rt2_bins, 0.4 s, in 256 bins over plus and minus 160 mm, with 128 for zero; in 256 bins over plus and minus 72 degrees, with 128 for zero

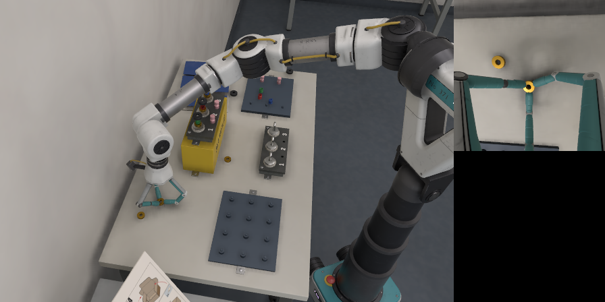R 662 -304 -15, 6 4 -100, -87 -49 -7, 17, tips 0 -14 166, 14 6 167, -13 7 167. Base. Camera 743 461 1063, -25 -63 -74, -94 35 2

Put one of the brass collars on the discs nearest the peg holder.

0 80 126 166 129 126 128 252 128 128 129 127 128 128 128 128 128 128 128 128
